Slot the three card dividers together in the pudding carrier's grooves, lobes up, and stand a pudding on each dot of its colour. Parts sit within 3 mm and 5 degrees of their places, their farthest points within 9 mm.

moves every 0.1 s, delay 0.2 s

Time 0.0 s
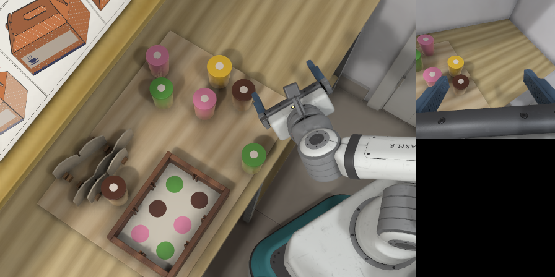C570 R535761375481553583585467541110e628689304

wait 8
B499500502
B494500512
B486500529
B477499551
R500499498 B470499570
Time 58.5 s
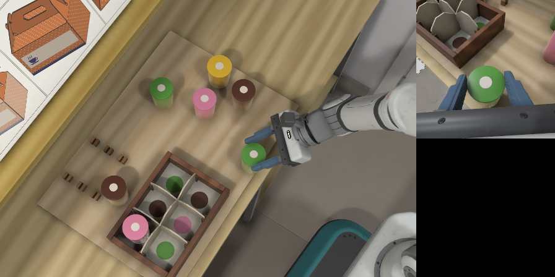C570 R523813352424563484479500598053e589693324

R497472496
R492463491
R482462481
R472468471
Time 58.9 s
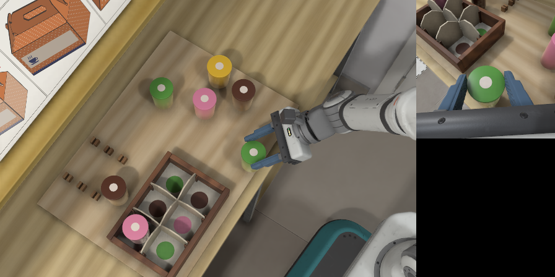C570 R522803351424563484479501598053e594690315

R465474464
R463477462
R463479462
R462481461
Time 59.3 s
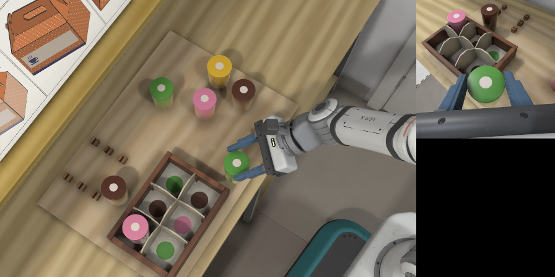C570 R509792338425564484479500598053e597686301

R462486460
R461490459
R460495460
R461500460
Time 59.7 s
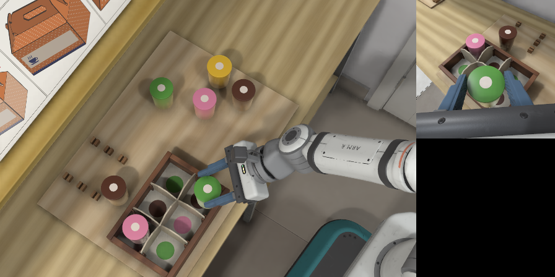C570 R493786322424564484479500598053e597686296

R463503462
R467504466
R475503475
R484502484
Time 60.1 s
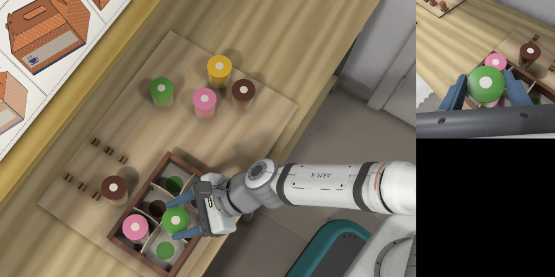C570 R478787306424563484479500598053e589687295

R493501493
R498500497
hold
hold
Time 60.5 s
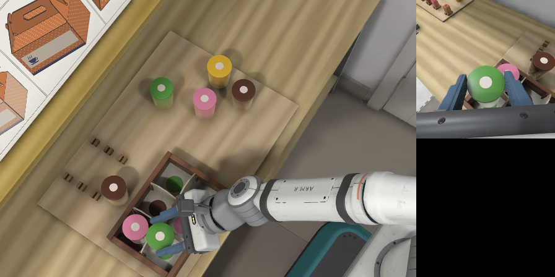C570 R474788302424563484479500598053e586688294

hold
hold
hold
hold
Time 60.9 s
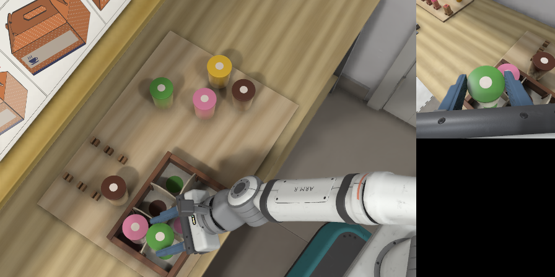C570 R474788302424563484479500598053e586688294

R499505500501500500500
R499512500
R499523499
R499530499
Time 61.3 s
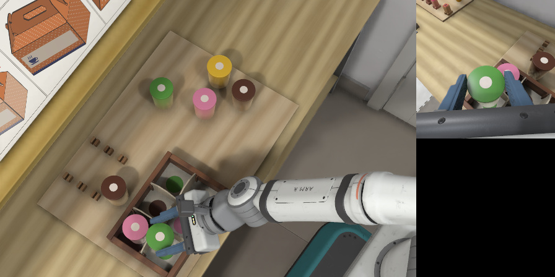C570 R474790302424563484479499598053e584688294

R499533500
R500533501
R501527500
R501521500
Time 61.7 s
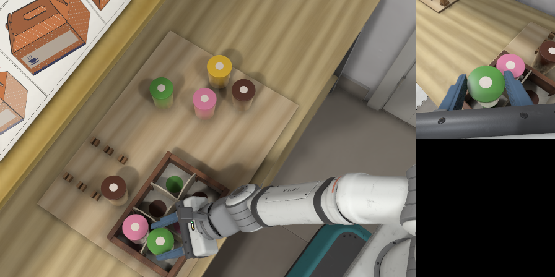C570 R473802302424563484479499598053e574692297

R500514500
R500510500
R500507500
R500505500
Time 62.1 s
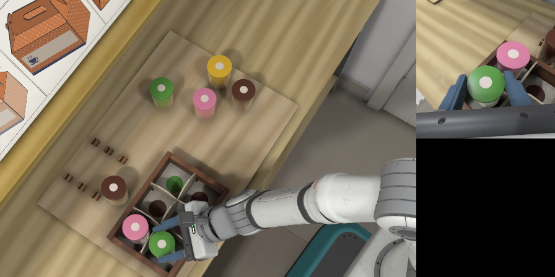C570 R473809302424563484479499598053e568694298

R500502500
hold
hold
hold
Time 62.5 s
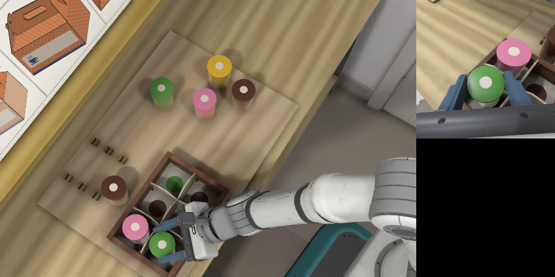C570 R473810302424563484479499598053e568695299

hold
hold
hold
R500500500500500500500
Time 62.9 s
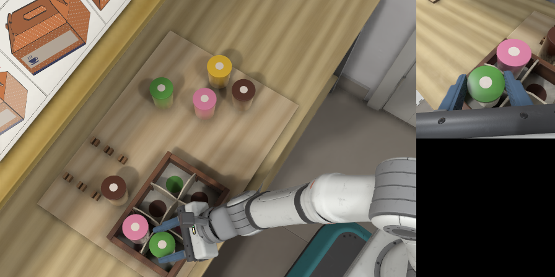C570 R473810302424563484479499598053e568695299

hold
hold
hold
hold
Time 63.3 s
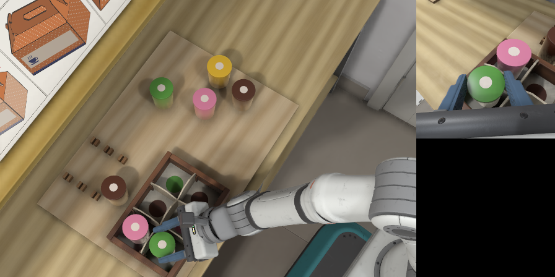C570 R473810302424563484479499598053e568695299

hold
hold
hold
R500500500500500500510
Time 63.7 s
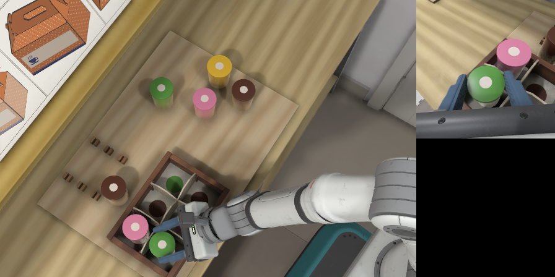C570 R473810302424563484479499598053e568694299

R500500500500500500509
hold
hold
R500499500
